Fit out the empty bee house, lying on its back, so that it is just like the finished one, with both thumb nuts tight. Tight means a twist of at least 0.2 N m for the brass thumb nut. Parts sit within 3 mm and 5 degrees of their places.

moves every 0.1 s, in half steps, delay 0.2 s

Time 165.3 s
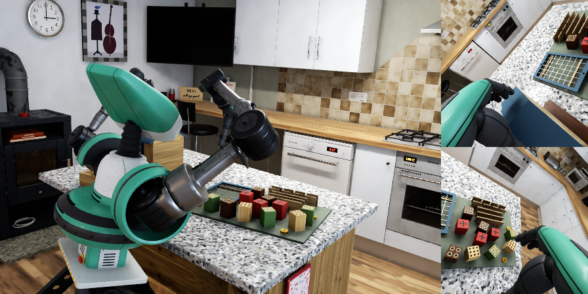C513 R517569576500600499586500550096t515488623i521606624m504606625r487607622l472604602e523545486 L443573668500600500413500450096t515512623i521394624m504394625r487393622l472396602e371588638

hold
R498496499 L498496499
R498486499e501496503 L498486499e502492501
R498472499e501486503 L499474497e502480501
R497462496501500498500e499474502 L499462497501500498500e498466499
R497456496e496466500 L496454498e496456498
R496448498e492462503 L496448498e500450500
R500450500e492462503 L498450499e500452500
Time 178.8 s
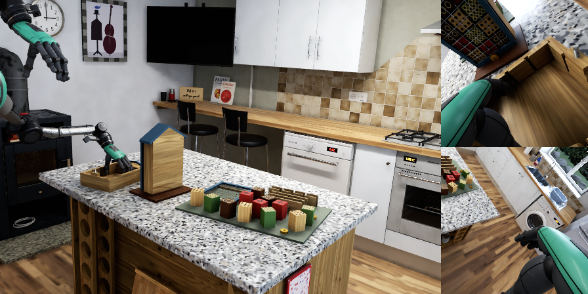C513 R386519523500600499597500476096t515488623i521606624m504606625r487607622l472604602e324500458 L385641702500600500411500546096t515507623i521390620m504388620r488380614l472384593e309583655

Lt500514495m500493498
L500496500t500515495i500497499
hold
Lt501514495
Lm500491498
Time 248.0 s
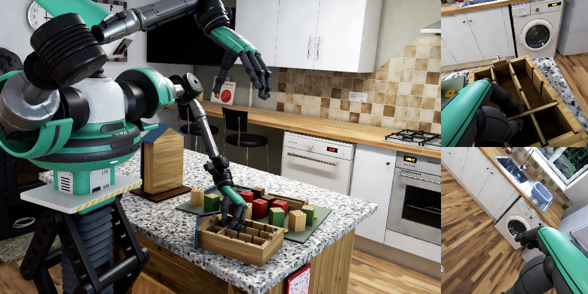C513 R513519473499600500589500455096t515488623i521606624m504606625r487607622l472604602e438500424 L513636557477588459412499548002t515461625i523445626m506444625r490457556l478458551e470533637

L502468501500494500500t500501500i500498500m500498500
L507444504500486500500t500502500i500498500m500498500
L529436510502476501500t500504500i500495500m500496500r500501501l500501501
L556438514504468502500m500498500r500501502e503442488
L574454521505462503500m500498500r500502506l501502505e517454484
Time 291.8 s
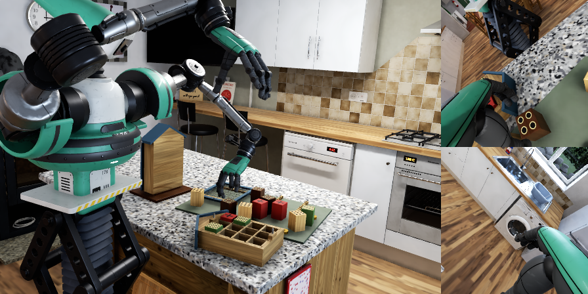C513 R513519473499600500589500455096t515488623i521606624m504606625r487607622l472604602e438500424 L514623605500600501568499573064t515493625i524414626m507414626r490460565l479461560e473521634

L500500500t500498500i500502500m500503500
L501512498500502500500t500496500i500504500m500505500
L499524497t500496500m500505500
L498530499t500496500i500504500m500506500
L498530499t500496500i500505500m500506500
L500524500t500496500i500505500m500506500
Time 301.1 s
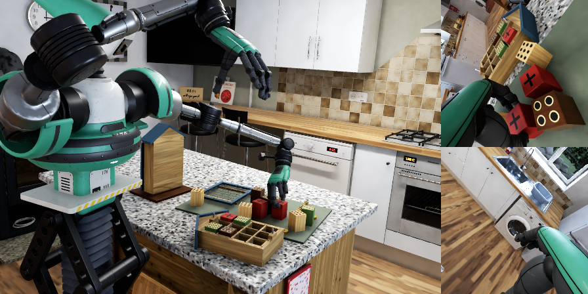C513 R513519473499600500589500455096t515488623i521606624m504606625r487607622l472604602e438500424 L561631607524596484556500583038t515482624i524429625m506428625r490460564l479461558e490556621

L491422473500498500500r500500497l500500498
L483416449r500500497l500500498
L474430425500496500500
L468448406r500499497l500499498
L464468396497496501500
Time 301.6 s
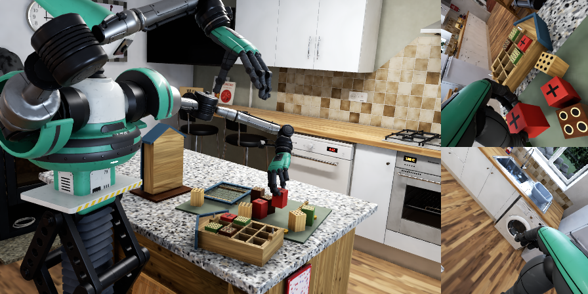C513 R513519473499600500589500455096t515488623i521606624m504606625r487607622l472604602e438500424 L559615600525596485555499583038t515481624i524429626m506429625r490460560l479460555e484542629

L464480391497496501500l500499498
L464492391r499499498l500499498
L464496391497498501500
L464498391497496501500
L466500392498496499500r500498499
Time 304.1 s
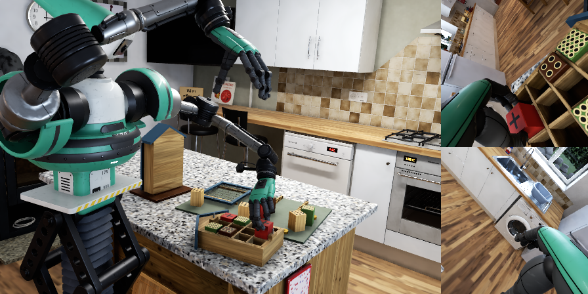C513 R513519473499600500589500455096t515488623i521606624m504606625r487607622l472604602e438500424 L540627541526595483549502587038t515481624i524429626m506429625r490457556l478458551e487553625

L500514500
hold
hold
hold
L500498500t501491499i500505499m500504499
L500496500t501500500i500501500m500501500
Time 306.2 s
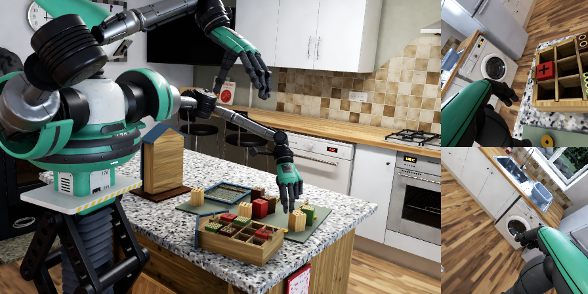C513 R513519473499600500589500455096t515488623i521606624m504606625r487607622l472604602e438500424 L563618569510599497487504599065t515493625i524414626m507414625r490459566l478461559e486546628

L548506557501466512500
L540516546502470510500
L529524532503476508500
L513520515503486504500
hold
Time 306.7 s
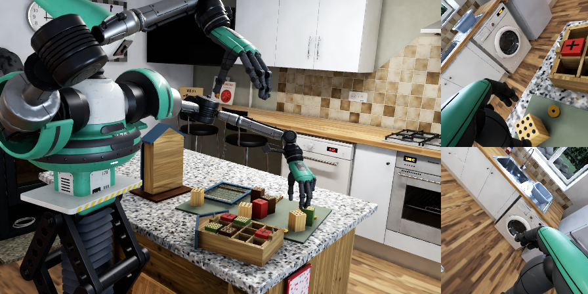C513 R513519473499600500589500455096t515488623i521606624m504606625r487607622l472604602e438500424 L573622583499600499460500591065t515493625i524414626m507414625r490460566l478461559e489552624

L499500502
hold
L500500500t500498500i500502500m500503500
L501512498t500496500i500504500m500505500
L502524496t500496500m500505500
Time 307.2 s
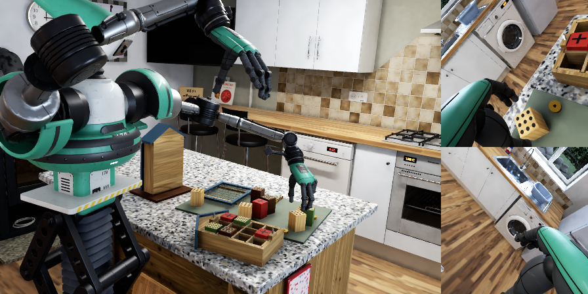C513 R513519473499600500589500455096t515488623i521606624m504606625r487607622l472604602e438500424 L574623583500600500458500591064t515493625i524414626m507415625r490460566l478461559e489552624

L501528498t500496500i500504500m500505500
L503528499t500496500i500505500m500505500
L500524500t500496500m500505500
L500518500t500496500i500505500m500505500
L498510499t500496500i500506500m500505500
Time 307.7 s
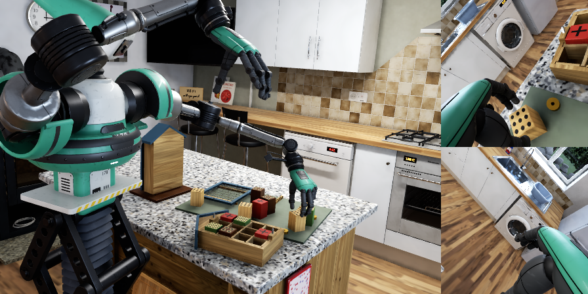C513 R513519473499600500589500455096t515488623i521606624m504606625r487607622l472604602e438500424 L574629583500600500458500591050t515487625i524421626m506423626r490460566l478461559e490556622

L498506499t500496500i500506500m500505500
L500504500t500496500i500506500m500506500
Lt500499500i500506500m500501500
Li500502499m500501499
L499498502t500491499i499503499m500504499r500500499
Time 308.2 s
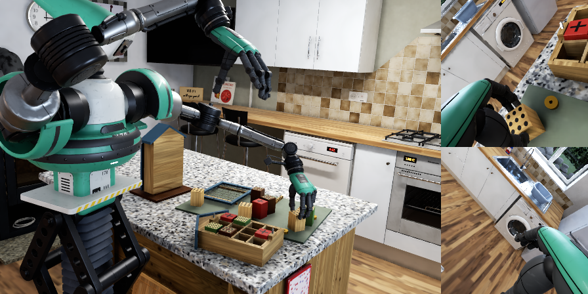C513 R513519473499600500589500455096t515488623i521606624m504606625r487607622l472604602e438500424 L574631583500600500458500591040t515484625i524429626m506429626r490460566l478461559e490557622

L499494502t501484497i499506498m500507498r500500497l501500497
L500488500t501480496i499508498m499508497
L499468497500496500500t501482496i499509498r500500497
L495444493500492500500t501482496i499510498m499510497r500500497l501499498
L484424479501484498500l501499498
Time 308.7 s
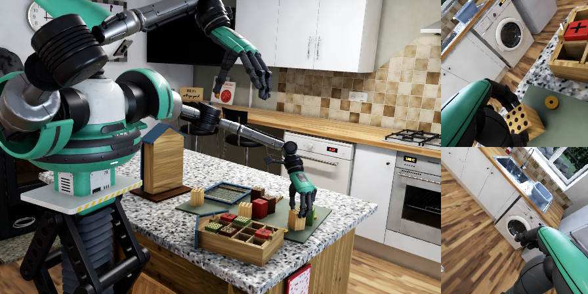C513 R513519473499600500589500455096t515488623i521606624m504606625r487607622l472604602e438500424 L574628583500600500457500590038t515482624i524429625m506429625r490460563l479461556e489556623

L468418460500478500500r500500497l500500498
L453430441500476500500l500500498
L442450427500476500500r500499497l500500498
L434468417500476500500
L432480411499474502500r500499498l500499498
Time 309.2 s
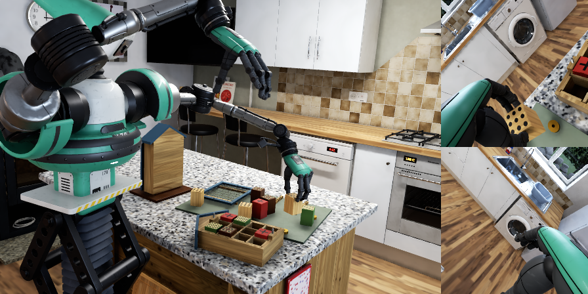C513 R513519473499600500589500455096t515488623i521606624m504606625r487607622l472604602e438500424 L565611571501600501441499581038t515482624i524430625m506430625r490459559l479460553e483538630

L432490411497474501500
L432496411497474501500r499499498
L432500411499474502500
L434500412500474500500
L438506416500476500500
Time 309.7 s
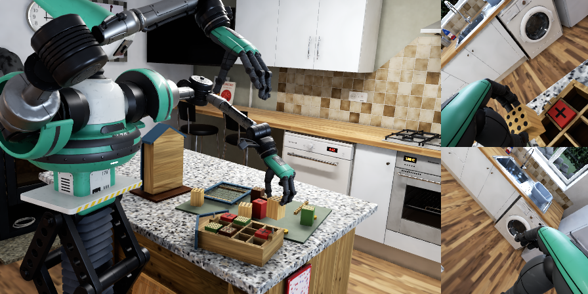C513 R513519473499600500589500455096t515488623i521606624m504606625r487607622l472604602e438500424 L547608548500600501424499565038t515482624i524430625m506430625r490458556l478459551e483537631

L444514424500478500500e527576471
L458526444498480499500
L475532465499486497500
L487528485500492500500
hold
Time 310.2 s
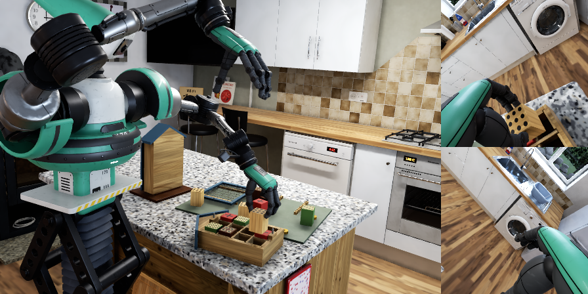C513 R513519473499600500589500455096t515488623i521606624m504606625r487607622l472604602e438500424 L534613531500600500414500550038t515482624i524430625m506430625r490458556l478459551e488554625

hold
hold
L504500502500504500500
L506504501501506498500
L506512501
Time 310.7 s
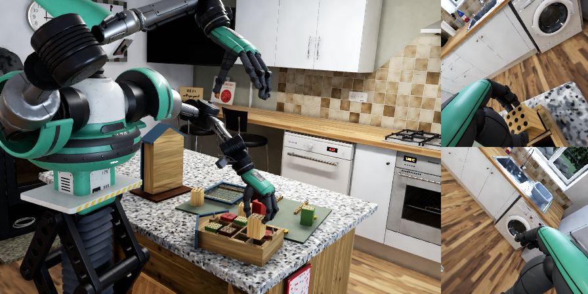C513 R513519473499600500589500455096t515488623i521606624m504606625r487607622l472604602e438500424 L534615530500600500413500550038t515482624i524430625m506430625r490458556l478459551e488555624

L502518501500502500500
L498518499
L498516499
L500522500
L500528500
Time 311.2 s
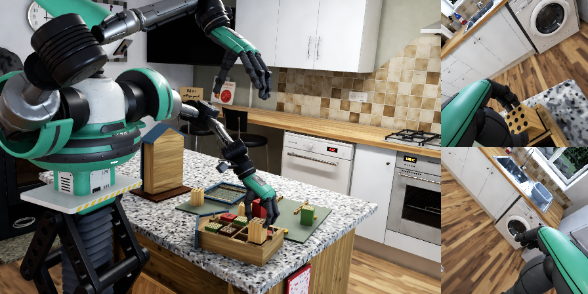C513 R513519473499600500589500455096t515488623i521606624m504606625r487607622l472604602e438500424 L535619530501600500414500552038t515482624i524430625m506430625r490458556l478459551e488557624

L498534499
L500538500
L499538502
L500532500
L500520500
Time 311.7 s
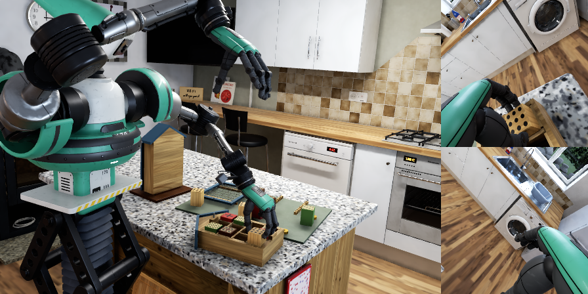C513 R513519473499600500589500455096t515488623i521606624m504606625r487607622l472604602e438500424 L535628530500600500414500552038t515482624i524430625m506430625r490458556l478459551e487561622

hold
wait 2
Lt500491499i499505499m500504499
L500496500t499500500i500501500m500501500
L500494500t500501500i500499500m500499500
L499488502t500501500i500498500m500498500
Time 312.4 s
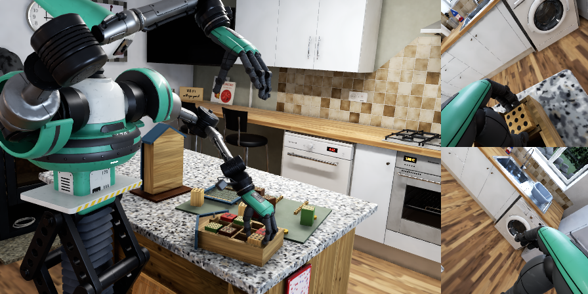C513 R513519473499600500589500455096t515488623i521606624m504606625r487607622l472604602e438500424 L535631530501600500414500552038t515483624i523429625m506430625r490458556l478459551e487562622

L501468507t500501500i500497500m500498500
L501450521t500502500i500497500m500497500
L503448553t500507500i500490500m500490500r500500503l500500503
L506456583t500509500i500488500m500487500r500501504l500501503
L507472604t500506500r500502507l501502506
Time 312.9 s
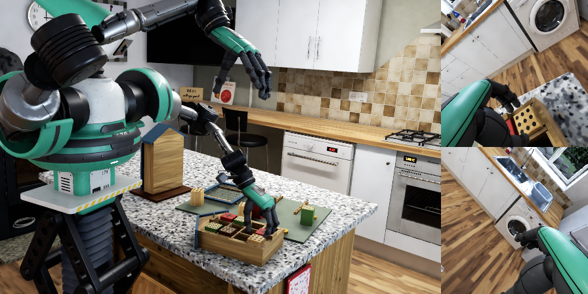C513 R513519473499600500589500455096t515488623i521606624m504606625r487607622l472604602e438500424 L535623533501600500414501552045t515486624i524425625m506426626r490458556l478459551e486552626

L508486611500498500500r500501505l501501505
L509496614r500500504
L511500614r500500502l500500502e462404501
L511500614r500500502e464422496
L508500615499498502500l500500501e468434493
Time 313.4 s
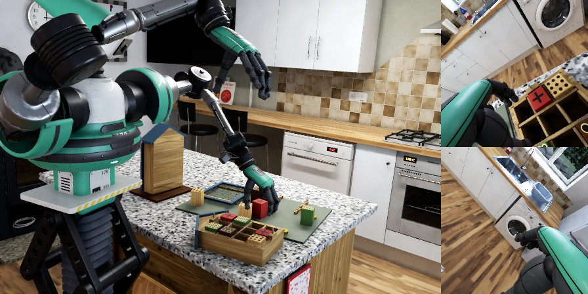C513 R513519473499600500589500455096t515488623i521606624m504606625r487607622l472604602e438500424 L537618561501600500414501551064t515493624i524414625m506414626r490459564l479461558e476520632

L508500615
L509500614
L509500614
L509500614
L509500614
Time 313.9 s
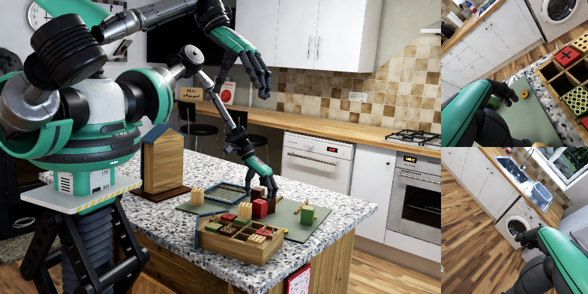C513 R513518473499600500589500455096t515488623i521606624m504606625r487607622l472604602e438500424 L540618592500600500414500550064t515493624i524414625m506414626r490459566l478461559e472505628

L507500613
L507500613502498501500
L510500612
L509502609
L507506599
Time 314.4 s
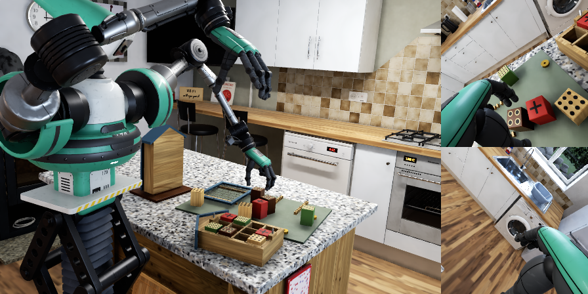C513 R513519473499600500589500455096t515488623i521606624m504606625r487607622l472604602e438500424 L542618622500600500413500550064t515493624i524414625m506414626r490459566l478461559e476503625

L505518576
L504528551500498500500
L501522525
hold
hold
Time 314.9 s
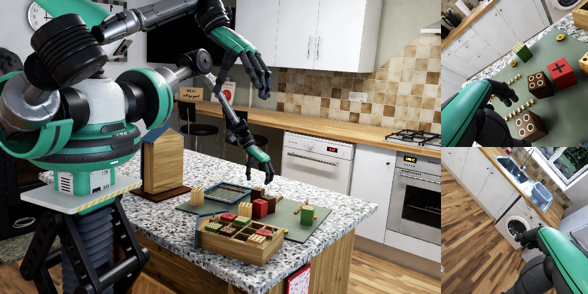C513 R513519473499600500589500455096t515488623i521606624m504606625r487607622l472604602e438500424 L544622643500600500413500549064t515493624i524414625m506414626r490459566l478461559e479512628

hold
hold
L505512498500502500500t500497500i500503500m500503500
L510524498499502502500t500495500i500505500m500505500
L505530498t500495500i500505500m500505500
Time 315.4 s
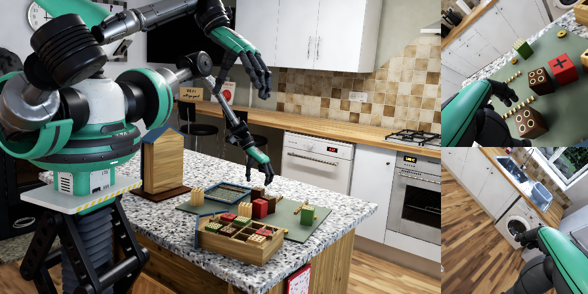C513 R513519473499600500589500455096t515488623i521606624m504606625r487607622l472604602e438500424 L544623643500600500413500549064t515493624i524414625m506414626r490459566l478461559e479513628

L503528499t500495500i500505500m500505500
L500522500t500496500i500505500m500505500
L498518499t500496500i500505500m500506500
L500510500t500496500i500505500m500506500
L500506500t500496500i500505500m500506500
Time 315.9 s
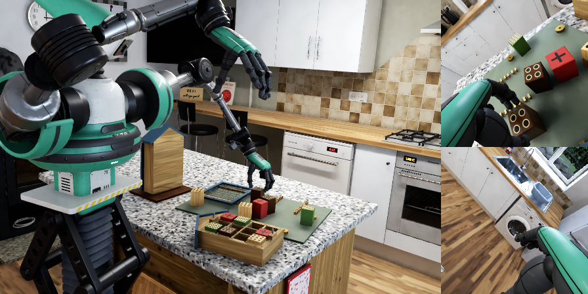C513 R513519473499600500589500455096t515488623i521606624m504606625r487607622l472604602e438500424 L545630642499600500413499550049t515486624i524422625m506422626r490459566l478461559e480519629

L500504500t500496500i500505500m500506500
Lt500499500i500505500m500501500
Lt500497500i500501500m500502499
L500498500t501490498i500503499m500504498r500500498l501500499
L500494500t501483497i499506499m500508498r500500497l501500497
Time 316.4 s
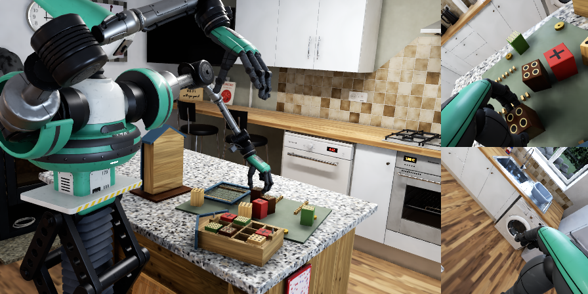C513 R513519473499600500589500455096t515488623i521606624m504606625r487607622l472604602e438500424 L545631642499600500413499550040t515484625i524428626m506428626r490459566l478461559e480520630

L500488500t501482496i499508498m500508497
L503468499t501482496i499510498m500510497r500500497l501500497
L507444495t501482497r500500497
L526428484l500500498
L547424472r500500497l500500498
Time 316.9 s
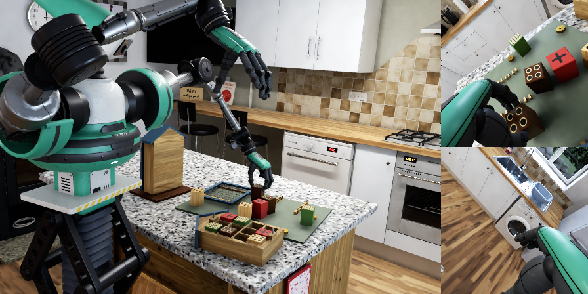C513 R513519473499600500589500455096t515488623i521606624m504606625r487607622l472604602e438500424 L546625642499600500413499550038t515481624i524429625m506429625r490460561l479461555e480514628

L568434457
L581450448r500499497l500499498
L586468442
L585478435
L582484429499500497500r500499499l500499499
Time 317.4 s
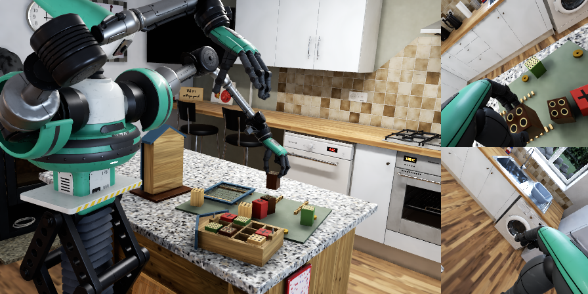C513 R513519473499600500589500455096t515488623i521606624m504606625r487607622l472604602e438500424 L563610630498600500413499550038t515482624i524429625m506429625r490459558l478460552e487508620

L575488423
L566492414
L556496407501498498500r500499499l500499499
L540498399
L520498394
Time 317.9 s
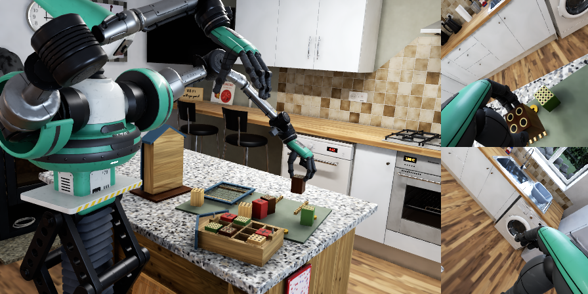C513 R513519473499600499589500455096t515488623i521606624m504606625r487607622l472604602e438500424 L582608609499600500413499550038t515482624i524429625m506429625r490458557l478458551e498510609

L495496393
L473496396
L454496402
L442498409
L429500417
